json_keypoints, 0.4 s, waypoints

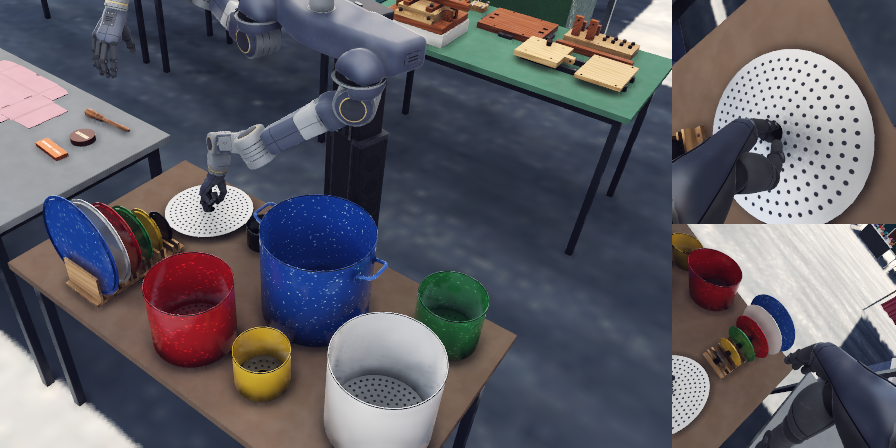R 403 -404 522, -12 -8 -99, 81 57 -14, 96, tips 15 -12 123, 21 106 124, 4 106 125, -13 107 122, -28 104 102. L 217 -229 44, -18 47 -87, -47 73 49, 26, tips 23 -76 100, 25 -123 116, 4 -109 125, -10 -38 59, -21 -37 54. Base. Camera 1007 1223 1345, -50 -58 -64, -78 62 5
{"right": {"points": [417.2, -394.3, 640.6, 356.0, -437.0, 530.1, 450.2, -371.3, 513.6], "thumb": [14.9, -12.0, 123.1], "index": [21.1, 105.6, 124.2], "middle": [4.0, 106.3, 125.3], "ring": [-12.5, 106.7, 121.6], "little": [-28.1, 104.4, 102.2]}, "left": {"points": [238.5, -285.2, 148.2, 206.0, -212.5, 55.5, 227.4, -245.8, 33.1], "thumb": [23.3, -75.7, 100.1], "index": [24.8, -122.9, 115.7], "middle": [3.5, -109.5, 125.4], "ring": [-9.9, -37.6, 59.0], "little": [-21.0, -37.5, 54.1]}, "base": [0.0, 0.0, 0.000]}

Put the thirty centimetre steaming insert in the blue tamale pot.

{"right": {"points": [416.4, -393.8, 680.5, 355.5, -436.2, 569.8, 450.0, -371.0, 553.6]}, "left": {"points": [238.8, -286.9, 187.1, 206.8, -213.2, 95.2, 227.6, -245.2, 72.9], "thumb": [23.2, -76.5, 99.9], "index": [30.7, -127.2, 113.2], "middle": [-0.2, -103.4, 126.2], "ring": [-10.1, -38.2, 58.8], "little": [-20.4, -37.5, 54.2]}, "base": [0.2, 0.1, 0.000]}
